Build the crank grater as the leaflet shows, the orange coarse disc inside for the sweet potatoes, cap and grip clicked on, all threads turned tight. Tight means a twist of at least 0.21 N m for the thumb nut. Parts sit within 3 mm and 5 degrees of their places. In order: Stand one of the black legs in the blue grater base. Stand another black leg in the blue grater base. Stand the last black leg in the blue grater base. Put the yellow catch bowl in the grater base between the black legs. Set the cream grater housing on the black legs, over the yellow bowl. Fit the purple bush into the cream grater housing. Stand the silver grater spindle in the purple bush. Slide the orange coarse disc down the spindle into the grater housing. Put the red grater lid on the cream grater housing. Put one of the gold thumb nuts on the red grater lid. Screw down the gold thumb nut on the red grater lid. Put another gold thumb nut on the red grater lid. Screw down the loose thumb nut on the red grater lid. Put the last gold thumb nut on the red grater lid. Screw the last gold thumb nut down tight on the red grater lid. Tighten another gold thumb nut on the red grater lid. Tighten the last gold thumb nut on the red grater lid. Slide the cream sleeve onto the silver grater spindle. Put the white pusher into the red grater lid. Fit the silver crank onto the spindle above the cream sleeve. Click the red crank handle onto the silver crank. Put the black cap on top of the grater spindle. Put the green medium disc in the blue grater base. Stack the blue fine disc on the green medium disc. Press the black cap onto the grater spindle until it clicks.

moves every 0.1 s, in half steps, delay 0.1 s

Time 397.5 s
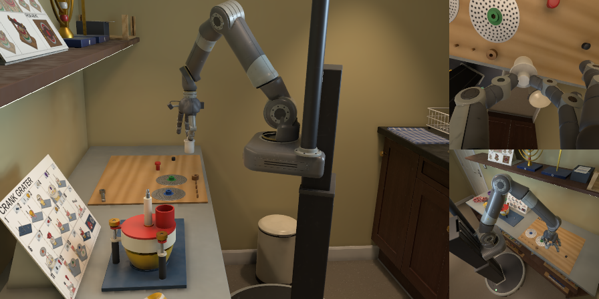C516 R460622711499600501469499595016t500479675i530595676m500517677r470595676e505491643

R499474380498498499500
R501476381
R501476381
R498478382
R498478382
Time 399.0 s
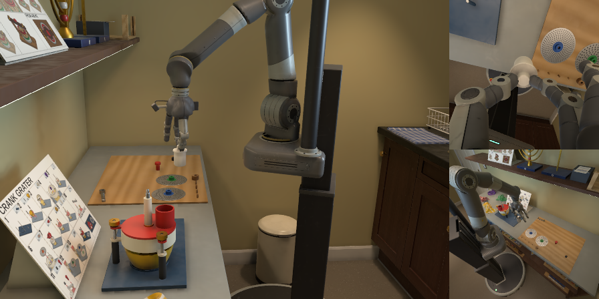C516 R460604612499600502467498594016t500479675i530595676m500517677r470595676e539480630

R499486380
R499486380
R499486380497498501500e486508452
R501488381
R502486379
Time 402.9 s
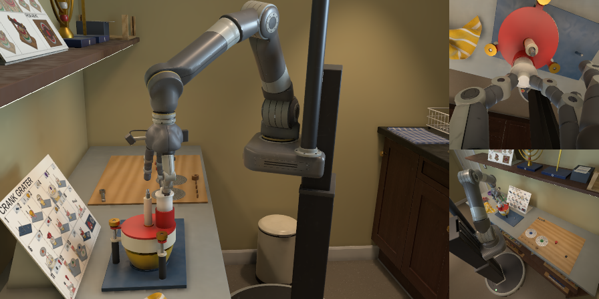C516 R460610521499600500465499594016t500479675i530595676m500517677r470595676e523498583

R502538501
R502526501
R499514502
R499508502t500511496m500484494
Rt500504499m500494498
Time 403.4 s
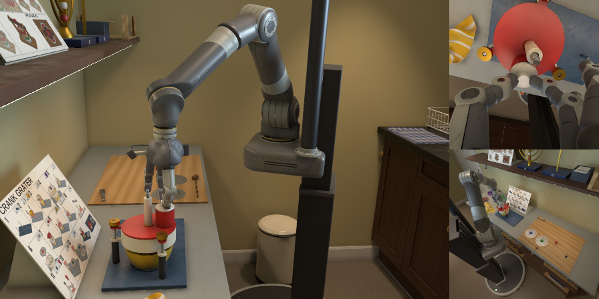C516 R460618521498600501465498594016t500479675i530595676m500517677r470595676e522500581

Rt500499500m500501500
Rt500498500m500502500
Rt500496500m500503500
Rt500496500m500503500
hold
Rt500498500i500513493m500503500r500513493
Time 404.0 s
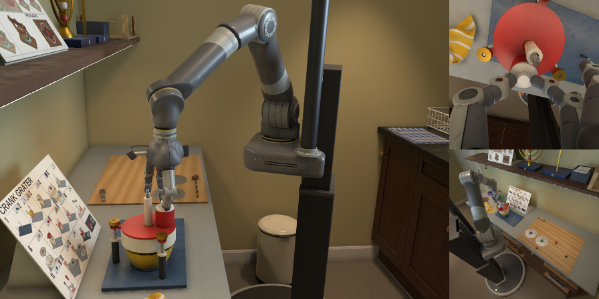C516 R460618521498600501465498594024t500474675i530595676m500522678r470595676e522500581

Rt500498500i500519490m500503500r500517491
Ri500519489r500517490
Ri500514490m500502500r500516489
Ri500508493r500513490
Ri500505496
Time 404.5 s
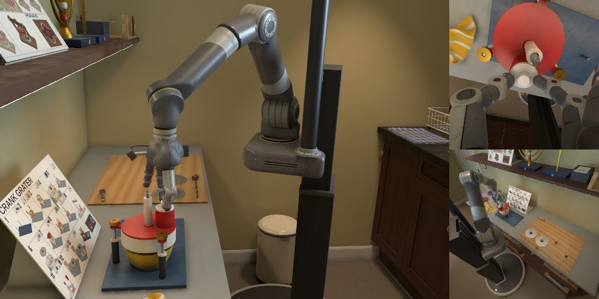C516 R460618521498600501465498594030t500472676i530617664m500525678r470618663e522500581

Rr500505496
hold
R500496500i500505496
R500480500i500504496
R499462502
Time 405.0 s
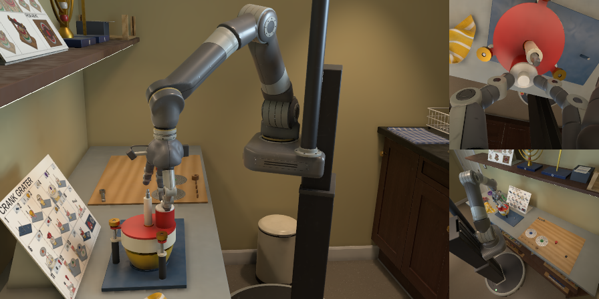C516 R460618521498600501465498594030t500472676i530621660m500526678r470625657e522500582

R496458511i500504496
R488466521t500503500i500504496m500497500
R474486542t500503499i500503497m500495499
R460506562t500502500i500504496m500498500
R447522581499502497500t500504499i500503497m500495499r500499501
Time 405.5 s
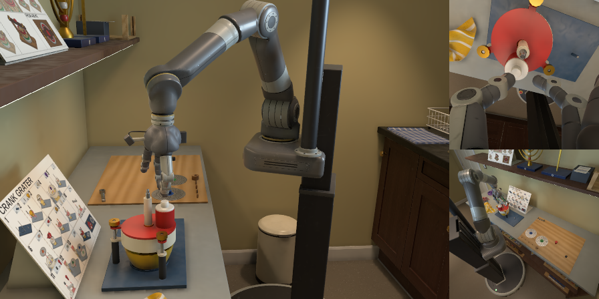C516 R455610528498600501465498594025t500474675i530620661m500523677r470625657e522496587

R437530592t500509498i500500499m500487496r500496504
R433534597t500501500i500505496m500498500r500499500
R433536597t500498501m500505502r500501499
R431536596r500503497
R430538598i500505496
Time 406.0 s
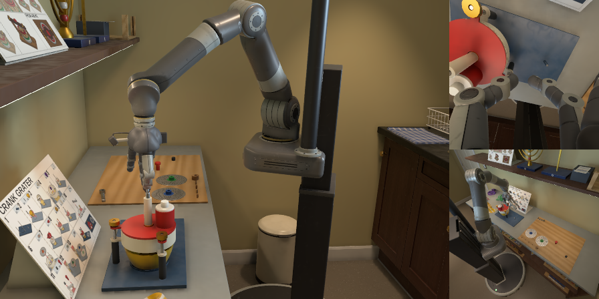C516 R438619554499600500466500594020t500477675i530622660m500520677r470624658e510498594

R431536596500502500500
R431536596
R431536596
R431536596499502502500
R431534596
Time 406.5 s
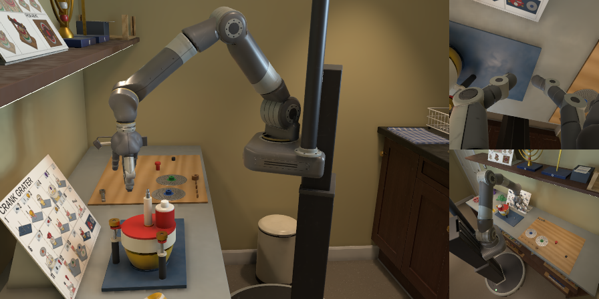C516 R418630581500600500467500594023t500476675i530625657m500522678r470625657e495504600

R431534596
R433534597502502501500
R433534597
R431534596
R432534594
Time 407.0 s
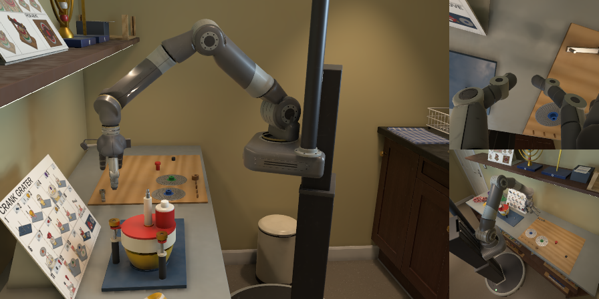C516 R399639608500600501468500595023t500476675i530625656m500522678r470625657e479516610

R439534586499502502500
R451534571
R468534548
R483532524
R493520506
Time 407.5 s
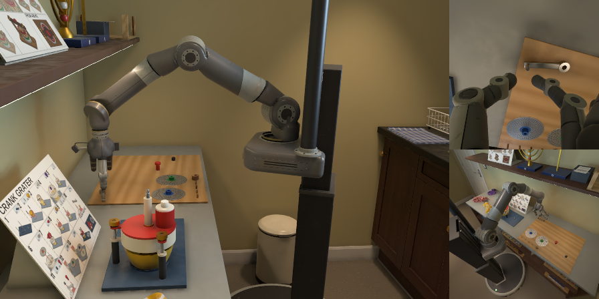C516 R385649627500600500469500595023t500476675i530625656m500523678r470625657e468528619

hold
R502498501500500500500
hold
R500500500
hold
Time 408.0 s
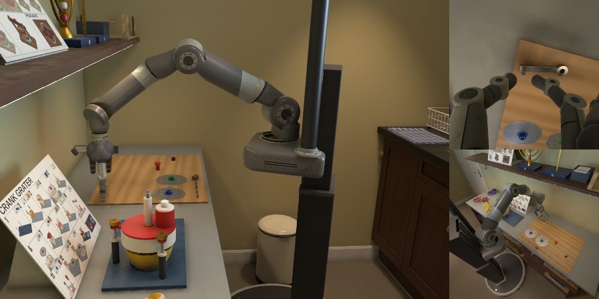C516 R385651627500600500469500595023t500476675i530625656m500523678r470625657e468528619

hold
R501500498
hold
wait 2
R502512501
R502526501
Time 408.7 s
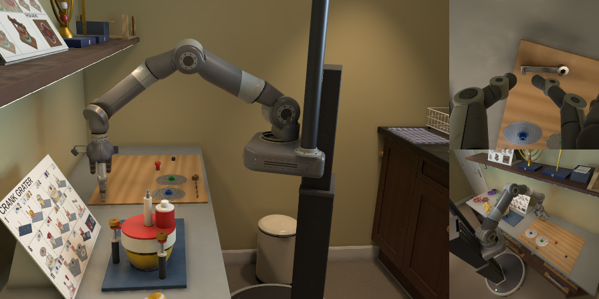C516 R385651627500600500469500595023t500476675i530625656m500523678r470625657e468529619

R502534501
R501534503
R502524501
R500514500
hold
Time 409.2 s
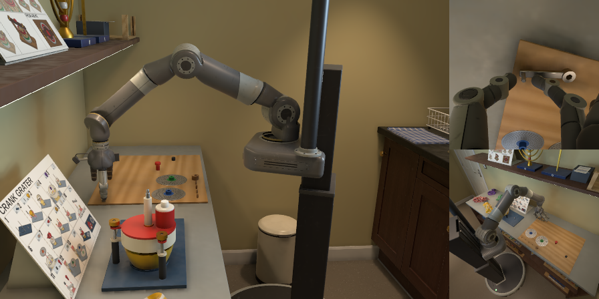C516 R385659627500600500469500595023t500476675i530625656m500523678r470625657e465533619

hold
Rt500503500m500496500
Rt500504500m500495500
Rm500495500
Rt500504500m500495500
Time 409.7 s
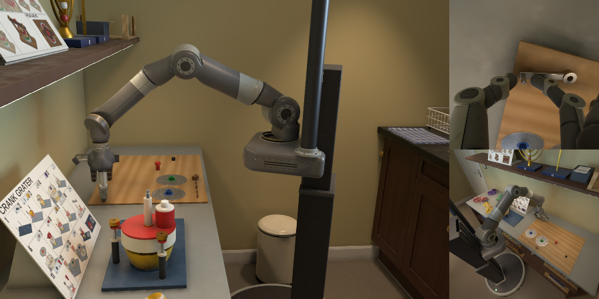C516 R385659627500600500469500595019t500478675i530625656m500520678r470625657e465533619

Rt500504500m500495500
Rt500504500m500495500
Rt500504500m500495500
Rt500504500m500495500
Rt500501501m500498500
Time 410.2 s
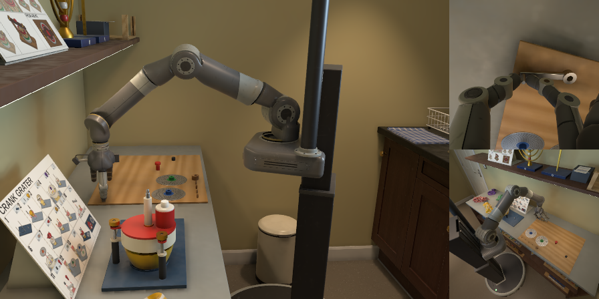C516 R385659627500600500469500595007t500483675i530625656m500513678r470625657e465533619

Rt500503499i500498502m500493497r500498502
Rt500508496i500493506m500486493r500494505
Rt500512495m500481491r500493506
Rt500511495i500492506m500483492r500492506
R500492500t500511495i500492506m500482492r500492506
R500484500i500492506r500492506
